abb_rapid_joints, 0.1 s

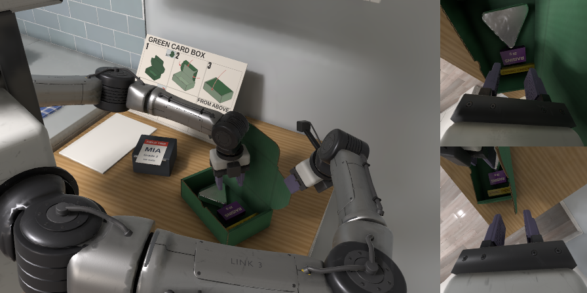R joints 79 53 -84 91 105 -67 -48, 578 -258 226, 8 49 -87, 99 -17 0, 36. L joints 73 3 -87 75 69 -85 132, 540 -78 124, 7 -2 -100, 86 -50 7, 46. Torso joints 436. Base. Camera -54 -564 838, 59 52 -62, 70 -71 7
T_ROB_R: MoveAbsJ [79.5,53.1,-83.8,90.6,105.4,-66.7,-47.7], vmax, fine, tool0;
T_ROB_R: g_MoveTo 36.4;
T_ROB_L: MoveAbsJ [72.5,3.4,-87.3,75.2,69.4,-84.6,131.9], vmax, fine, tool0;
T_ROB_L: g_MoveTo 46.4;
Set_torso [435.6];
Set_base [0.0,0.0,0.0];

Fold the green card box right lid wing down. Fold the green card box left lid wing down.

T_ROB_R: MoveAbsJ [79.4,52.7,-83.5,90.3,105.5,-66.5,-47.8], vmax, fine, tool0;
T_ROB_L: MoveAbsJ [74.6,7.5,-87.8,81.8,69.9,-83.0,117.0], vmax, fine, tool0;
T_ROB_L: g_MoveTo 35.9;
